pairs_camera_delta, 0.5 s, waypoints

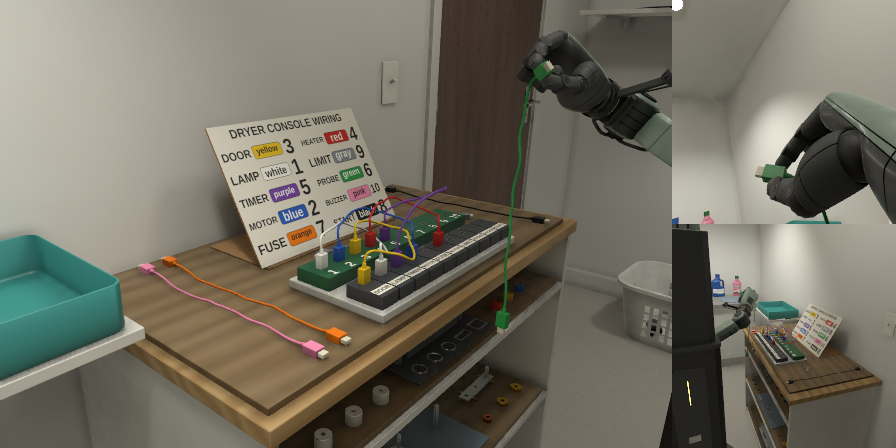R 292 -213 770, -63 36 -69, -57 -82 10, 2, tips 20 41 148, 21 72 150, 9 53 76, -13 51 68. Base. Camera 1267, 0 -95 -32

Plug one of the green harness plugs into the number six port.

position x=-17 y=+61 z=+62 rotation rx=+9.4 ry=+27.2 rz=-13.5 grip=-2 thumb thumb_x=+3 thumb_y=+31 thumb_z=-13 index index_x=+6 index_y=-32 index_z=-14 middle middle_x=+0 middle_y=+0 middle_z=+0 ring ring_x=+0 ring_y=+0 ring_z=+0 | base forward=+0 left=+0 turn_left=+0.0
